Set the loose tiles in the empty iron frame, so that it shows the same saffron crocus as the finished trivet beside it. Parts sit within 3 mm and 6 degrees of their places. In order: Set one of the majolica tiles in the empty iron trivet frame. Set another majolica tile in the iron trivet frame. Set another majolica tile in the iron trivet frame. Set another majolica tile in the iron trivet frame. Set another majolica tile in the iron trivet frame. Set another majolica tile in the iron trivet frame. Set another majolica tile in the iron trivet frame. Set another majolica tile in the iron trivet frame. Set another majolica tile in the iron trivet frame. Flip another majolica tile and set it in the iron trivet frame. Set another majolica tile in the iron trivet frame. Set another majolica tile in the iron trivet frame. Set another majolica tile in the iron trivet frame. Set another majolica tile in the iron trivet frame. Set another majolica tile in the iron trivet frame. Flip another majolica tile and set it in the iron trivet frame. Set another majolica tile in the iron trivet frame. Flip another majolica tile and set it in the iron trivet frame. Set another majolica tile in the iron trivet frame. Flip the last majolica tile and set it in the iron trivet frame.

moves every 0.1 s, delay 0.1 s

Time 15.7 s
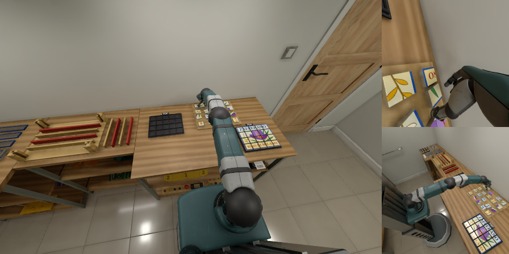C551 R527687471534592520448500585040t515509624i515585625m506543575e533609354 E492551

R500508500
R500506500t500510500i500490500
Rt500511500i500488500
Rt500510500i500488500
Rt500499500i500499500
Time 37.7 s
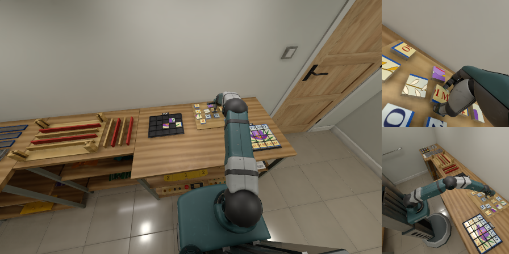C551 R552691456498600500512500599026t515518625i515574626m506544572e546593351 E492551

R503500499504523516500m500500497
R504500498507528520500m500500497
R504501497509528522500m500500497
R503502496512527522500
R503502496516526522500m500500497
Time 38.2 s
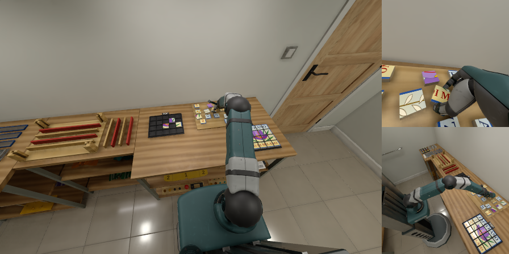C551 R552691456470593519552500585025t515519624i515574626m506544568e548590350 E492551

R503504495519523522500
R502503495519519520500m500500497
R500496497512511513500
R497488498
R486485492501498500500m500501498
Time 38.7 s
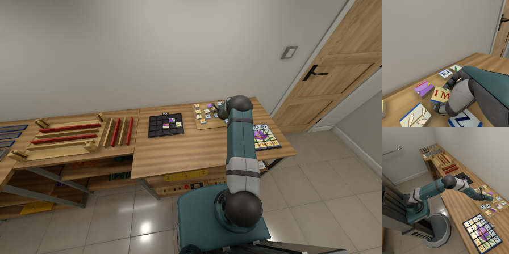C551 R552690455455571554577500564025t515519624i515574626m506544564e549589349 E492551

R472486484500494497500
R458489476499491496500
R448490471499489496500
R444492468499488496500
R443494468499488496500
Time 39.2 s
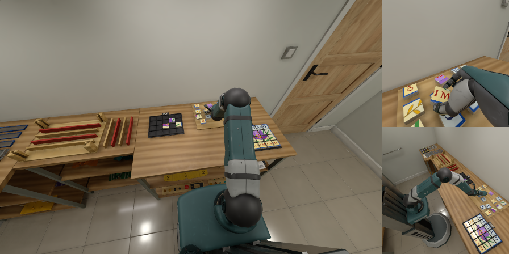C551 R533684444451574547567497574025t515519624i515574626m506545562e542577346 E492551

R442495469499487496500
R441496468499487496500
R441498467500486496500
R442499468500486496500
R441500468500486496500
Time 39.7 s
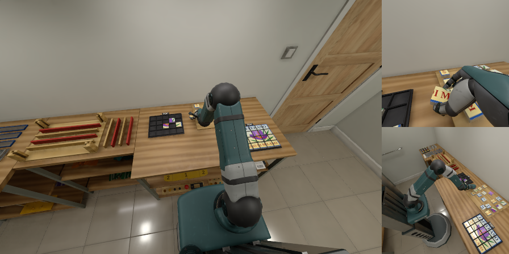C551 R503682426447578535547493588025t515519624i515574626m506545562e528569340 E492551

R441501468500486497500
R441503467500485496500
R441503468500485496500
R443505468501485497500
R445506469501486497500
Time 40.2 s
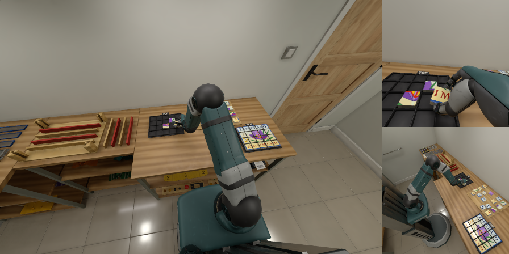C551 R473683409446582521521490597025t515519624i515574626m506545562e514566334 E492551

R455508475501488497500
R467507482500491498500
R482505490
hold
hold
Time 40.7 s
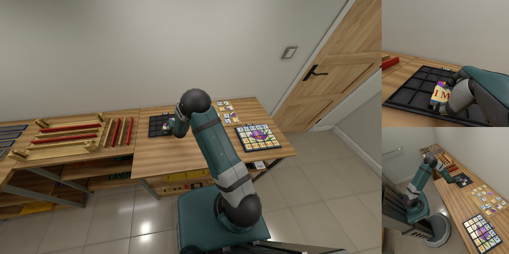C551 R456687399447584513506488599025t515519624i515574626m506545562e504568331 E492551

hold
hold
R500503500500498498500
R500507501500497496500
R500508501500498497500
R500506500t500509499i501491499
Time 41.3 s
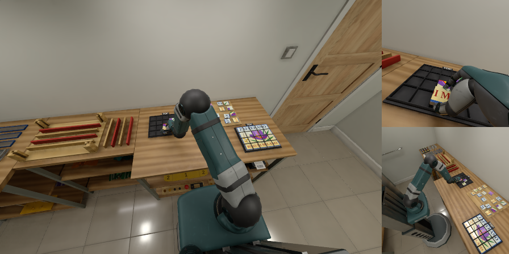C551 R456688399449585512503488599025t515519624i515574626m506545562e504569332 E492551

R500503500t500503500i500497500
R500501500t500499500i500501500
Rt500497500i500503500
Rt500496500i500505500
hold
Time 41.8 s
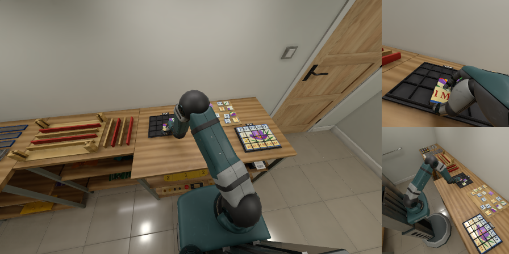C551 R456690399449585511502488599028t515517625i515575626m506545562e503570332 E492551

hold
Ri500505500
Ri500506500
hold
Ri500507500
hold
Rt500498500m500499504
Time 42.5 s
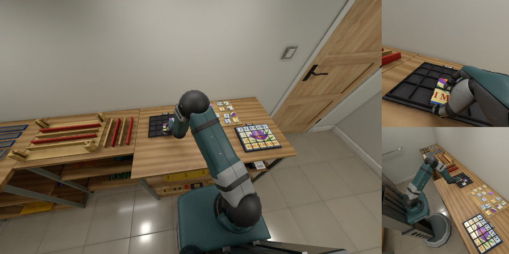C551 R456690399449585511502488599034t515514625i515580626m506545562e503570332 E492551

R500496500i500499500m500499506
R503492501501500499500t500499500m500500506
R517489506502499495500m500500506
R533488513502499491500m500500506
R548488520503499487500
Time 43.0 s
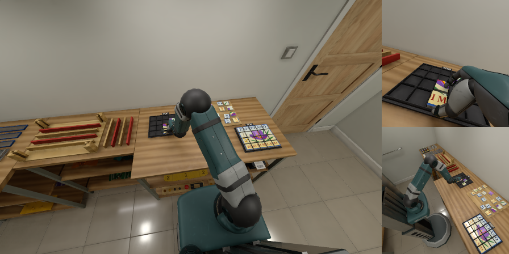C551 R459687400452587512501487599035t515513625i515581626m506544569e505568332 E492551

R558490524503498484500
R562493526503497482500
R563494527502497482500
R563496526501497482500
R564498527500497483500
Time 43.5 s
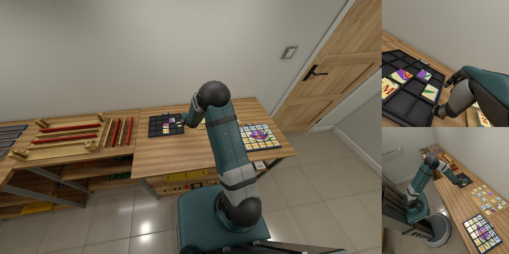C551 R489683413478596516493483598035t515513625i515581626m506544574e519562333 E492551

R565499527500496483500
R564501527499495483500
R564503527498495483500
R564505527498495484500m500500501
R564506526498494484500
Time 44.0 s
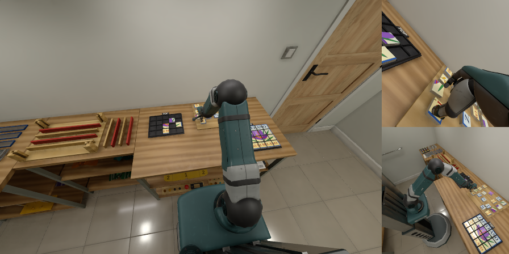C551 R523683427507599513480488597035t515513625i515581626m506544574e533565338 E492551

R562508525497494485500
R551510520497495488500
R537510515498496491500
R520506508499497495500
R508501502
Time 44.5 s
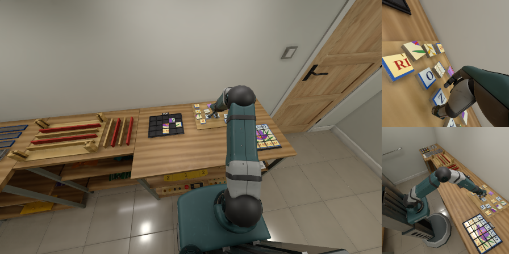C551 R550687437528596510470499595035t515513625i515581626m506544575e544574344 E492551

hold
hold
R500506500
R500511500
R500510500t500504499i500496499m500500499
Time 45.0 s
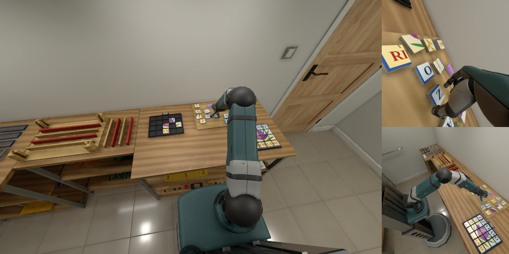C551 R554688439531595510468500595035t515513625i515581626m506544575e545576345 E492551

R500505499t500504500i500495500m500499500
R500502499t500511500i500488500
Rt500511500i500488500
Rt500507500i500498500
Rt501502499i501496499m500501499
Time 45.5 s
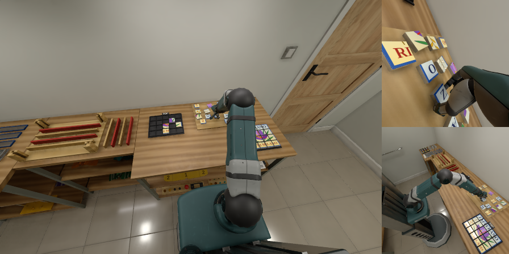C551 R554691438531595510468500595025t515519625i515574626m506543574e545577345 E492551

Rt501506498i502492498m500500497
R500500501500502502500t501509498i502488498
R501499501498512510500i501490498m500500497
R503499502496524518500t501511498i501490498m500500497
R505499502497530523500i500490498m500500497
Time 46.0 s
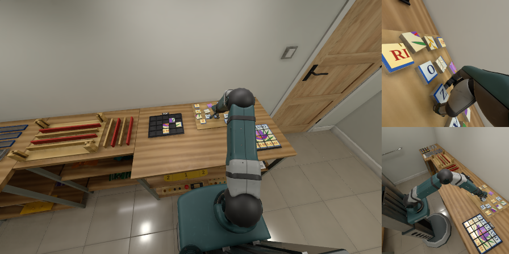C551 R554691438526596507475500597025t515518624i516573625m506543571e546578345 E492551

R505500501500532524500m500500497
R504500499503533524500
R504501498505532523500m500500497
R504501497509532523500
R504502496512531523500m500500497
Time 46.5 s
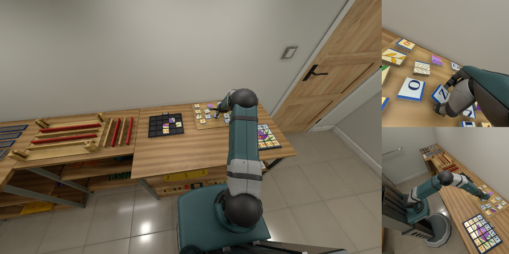C551 R554691439485599506533500594024t515519624i515573625m507543567e548578345 E492551

R503502495515528523500
R502502496516524521500t501508499i501492499
R502502497511514513500t500503500i500497500m500500501
R501501499505505505500t500499500i500501500
R500500500501501501500t500497500i500503500
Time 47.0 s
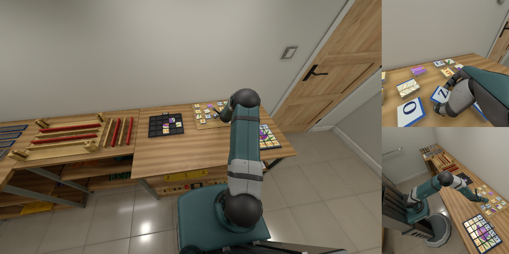C551 R555691438460582540571500570025t515519624i515574625m507543564e550578345 E492551

Rt500496500i500504500
hold
Ri500502500m500500503
Rm500500506
R500499500t500498500i500503500m500500506
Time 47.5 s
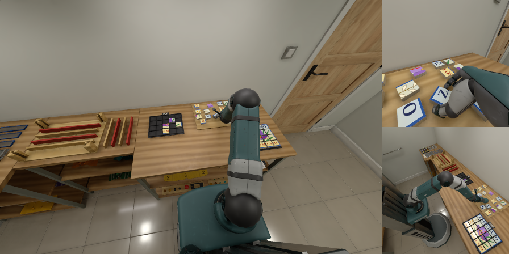C551 R555692438460582542572500570031t515514624i515578625m507543567e550578345 E492551

R500493500m500500505
R500487500500499499500t500499500
R499486501498492491500i501500500m500500502
R498489501497484482500
R497491502496476474500
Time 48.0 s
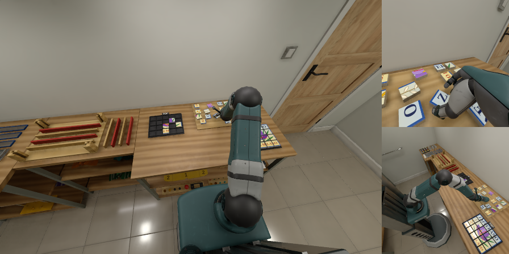C551 R555687438464586537566495575034t515513624i515580625m507543574e550575344 E492551

R496493502495472469500
R495495502495470468500
R495498502495469467500
R495500501496468467500
R494502500496468467500
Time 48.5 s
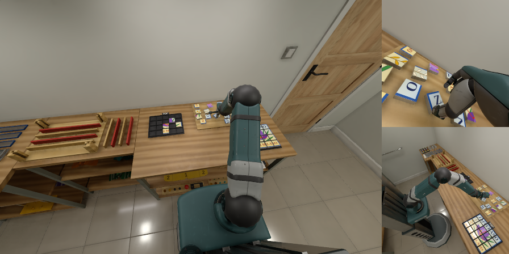C551 R554685439503598520509480598034t515513624i515580625m507543574e547572342 E492551

R494504500496468468500
R495506499496470469500
R497507499497475475500
R498507499499482482500
R499505499499490490500
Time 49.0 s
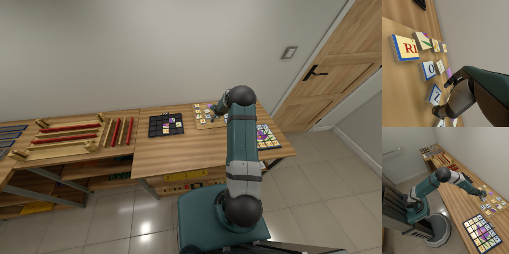C551 R554687438542587526452497588034t515513624i515580625m507543574e544573343 E492551

hold
R500500500500500500500
hold
R500500500501499499500
R499502498504495495500
R498504497506492491500
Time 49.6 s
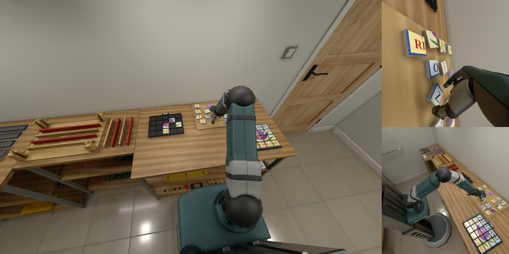C551 R553688438546584529447500585034t515513624i515580625m507543574e544574344 E492551

R499507498504494493500
R500509500
R500508500501500500500t501505500i500496500
R500505500i500495500
Rt500512500i499488500
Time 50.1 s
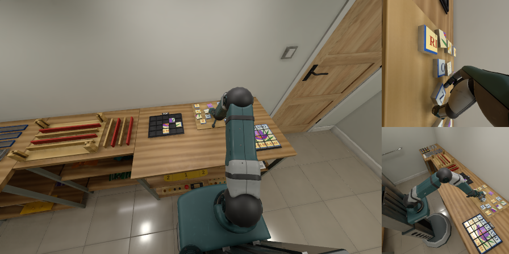C551 R553691438550578537441500580033t515514624i515580625m507543574e543576345 E492551

Rt500511500i500488500
R500500500t500501500i500499500
Rt500502499i501496499
Rt501507498i502492498m500500497
R500500500499501502500t501510498i501489498
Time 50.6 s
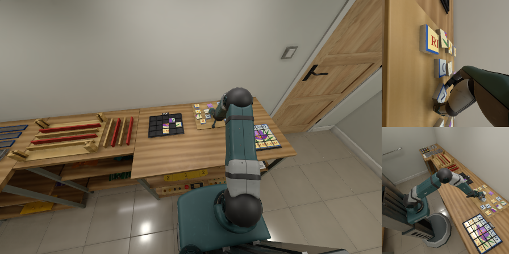C551 R553692438550578537441500581026t515518625i515575626m507543574e543577345 E492551

R501499502494509510500i501491498m500500497
R502498504489517519500t501511498i501489498m500500497
R503498504487524523500m500500497
R504498503489527524500m500500497
R504498502493529524500
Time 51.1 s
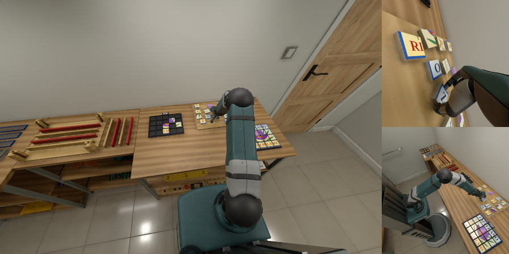C551 R553692438536592517460499592024t515519624i515573625m507543569e545577345 E492551

R504499502496531524500m500500497
R504499501498531523500
R504500500501531522500
R505500499504531522500m500501498
R504501498507531522500
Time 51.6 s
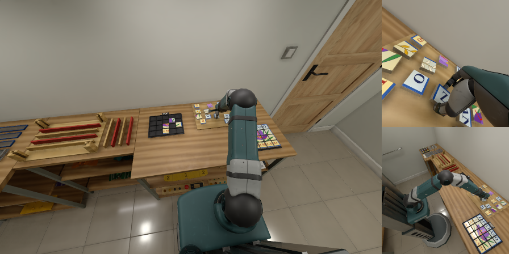C551 R554691438497600501515500599024t515519624i515573625m507543565e548578346 E492551

R503501497510530523500
R503502496512529523500m500501498
R503502496515526522500
R503502496516522520500
R502495497511513512500
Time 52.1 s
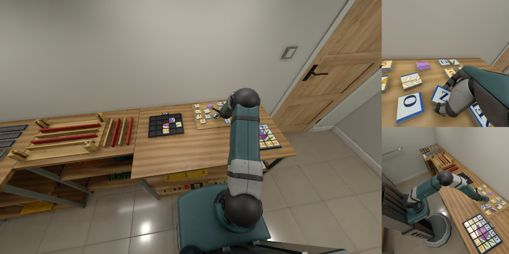C551 R554692438466590526561500579025t515519624i515573625m507545563e550577345 E492551

R498487499
R483485500500497500500
R465488499499493499500
R449490499498489498500
R438491499498487497500
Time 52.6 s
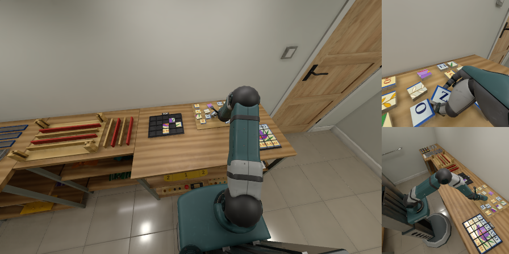C551 R547686438458581541569500572025t515519624i515573625m507545562e546574343 E492551

R434492499498486497500
R433494498498486497500
R431495498498486497500
R431496498499486497500
R431497498499486497500
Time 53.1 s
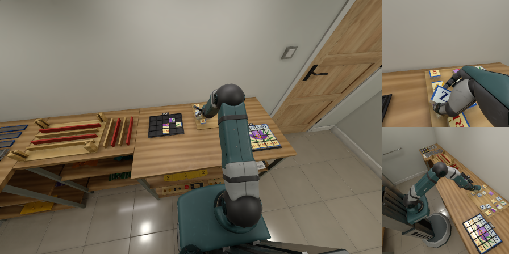C551 R514683437454585526549500587025t515519624i515573625m507545562e532571342 E492551

R431498498499486497500
R431499498499487497500
R431500498499487497500
R431500498499487497500
R432502497499487497500
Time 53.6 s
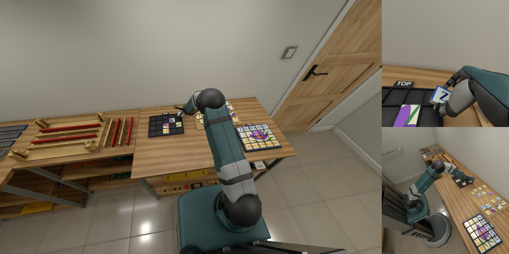C551 R478682436454588513525499597025t515519624i515573625m507545562e516575341 E492551

R433503497500488497500
R432503498500488498500
R433505498500488498500
R436507498500489497500
R447508498500491498500
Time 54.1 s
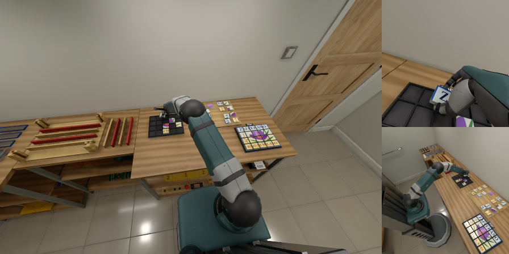C551 R442684434458591501502500600025t515519624i515573625m507545562e501588341 E492551

R462507498500494499500
R480503498
R494500500501499500500
R499499500
hold
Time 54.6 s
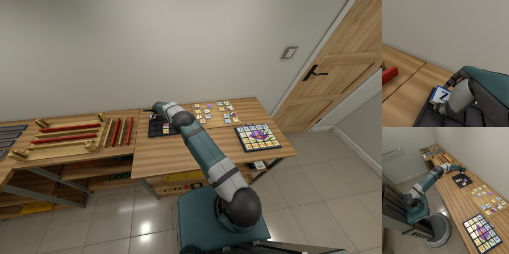C551 R425687434460592497492500600025t515519624i515573625m507545562e494601340 E492551

hold
hold
R501504500500500500500
R500508501
R500509501
R500507500t501508499i500492499
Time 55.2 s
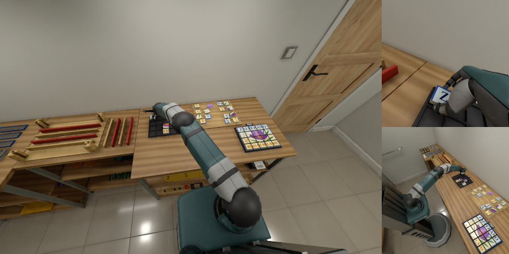C551 R425689434460592497492500600025t515519624i515573625m507545562e494602340 E492551

R500503500t500503500i500497500
R500501500t500499500i500501500
Rt500497500i501503500
Rt500496500i500504500
Rt500497500
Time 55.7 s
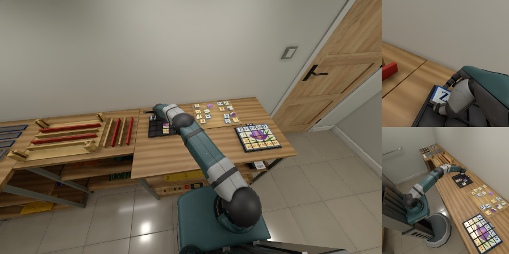C551 R425691434460592497492500600028t515517624i515575626m507545562e494604341 E492551

Ri500502500m500499504
Rm500499506
R501499500t500498500i500503500
R501494500m500500506
R503489500t500496500i500505500m500500506
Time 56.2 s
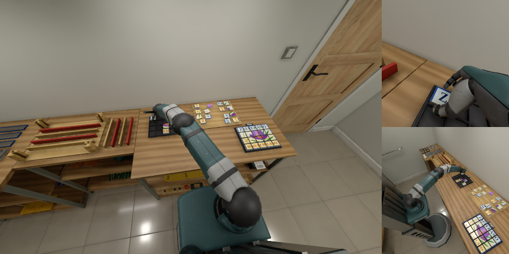C551 R425691434460592497492500600032t515514624i515579626m507544567e494604341 E492551

R517488503500503501500
R534491505500507502500m500500503
R550492508500510504500
R560493509501513505500
R564495510501514505500
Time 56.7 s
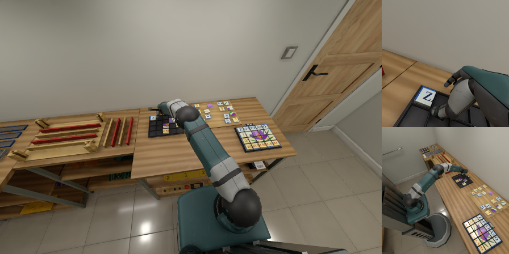C551 R438686436457590501501499600038t515511624i515584626m507544574e499592341 E492551

R566496510501514505500
R566498510501514505500
R565499510501514505500
R566500510501514505500
R566501511501514505500
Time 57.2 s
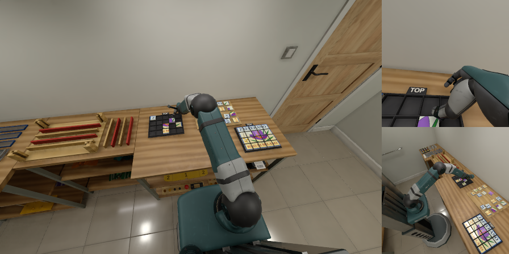C551 R468684441451586514524499597038t515511624i515584626m507544574e514581343 E492551

R566501511502514505500
R566502510502514504500
R566504509502514504500
R566505510502514505500
R565507510503514505500
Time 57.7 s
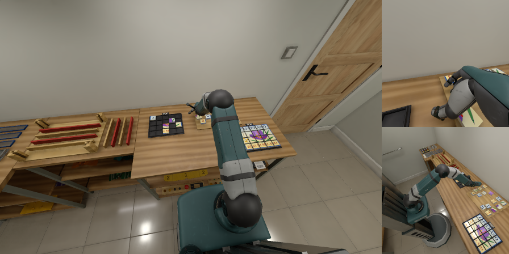C551 R506684447449580531551499586038t515511624i515584626m507544574e529579346 E492551

R562507509503513505500
R551507507502511503500
R537507505502508502500
R520505503
hold
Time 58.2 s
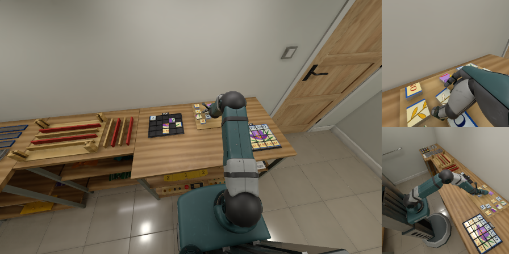C551 R534688451451574545568500573038t515511624i515584626m507544574e541583348 E492551

R502500500
hold
R501501500
R500505499500500501500
R500510499t500501500
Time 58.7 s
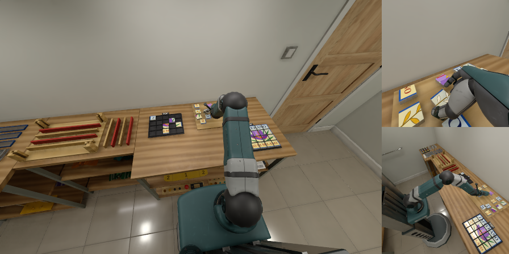C551 R536688452452574546569500572038t515511624i515584626m507544574e542584348 E492551

R500510500t500505500i500496500
R500506501501500500500
R500502500t500512500i500488500
Rt500511500i500488500
Rt500499500i500498500
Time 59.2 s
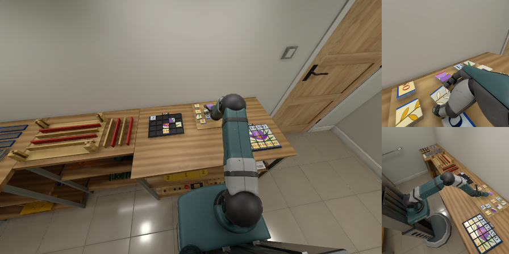C551 R536692452451574547569500572030t515516624i515579626m507544574e542587350 E492551

Rt501501499i501498499
Rt501505499i501494499m500500497
R500500500498499499500t501509499i501492499
R499498502492492490500m500500497
R498497504486484481500t501511498i501489498m500500497
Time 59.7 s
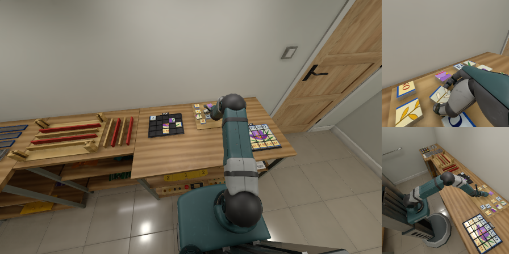C551 R536692452452574546569500572027t515518624i515575625m507544572e542587349 E492551

R497497505484478477500m500500497
R497497504485475476500m500500497
R497498503489472476500m500500497
R496499502492471477500
R496499501495470478500t500510499m500500497
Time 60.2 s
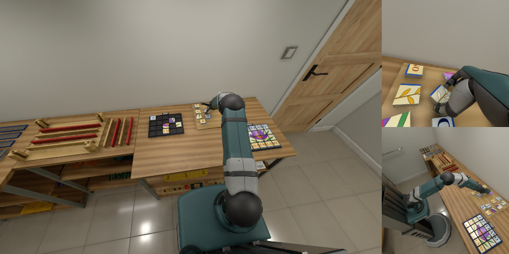C551 R536691452472595512539499592025t515519624i516575625m507544568e541587350 E492551

R496498501497473480500
R498493500499483488500m500500497
R496487499500493496500
R484483495501497500500
R469482491501497502500
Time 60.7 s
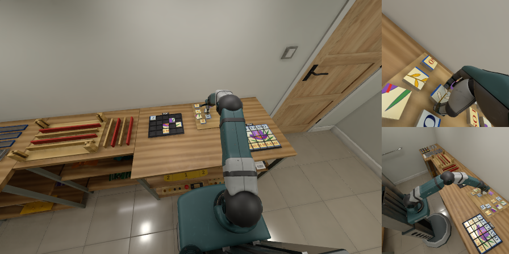C551 R535690452502600500498500600025t515519624i516574625m507544564e539587350 E492551

R453484486501496503500
R443486483502495503500
R438488481502494504500
R436490481502494504500
R436493481501494504500
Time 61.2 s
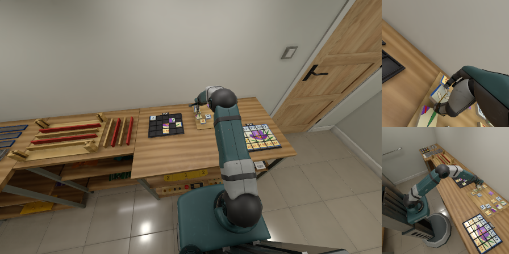C551 R510681445497600503489496599025t515519624i516574625m507544563e528577345 E492551

R436495481501494504500
R435497480501494505500
R435499480501494505500
R436501480501494504500
R435503481501493504500
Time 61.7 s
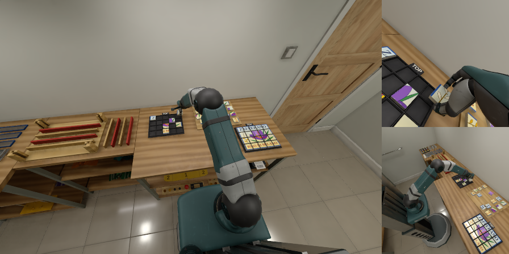C551 R476678435489599505479493597025t515519624i516574625m507544563e515574340 E492551

R436505480501494505500
R436506480501494505500
R437509481500494505500
R440512482500495505500
R451513485500496504500
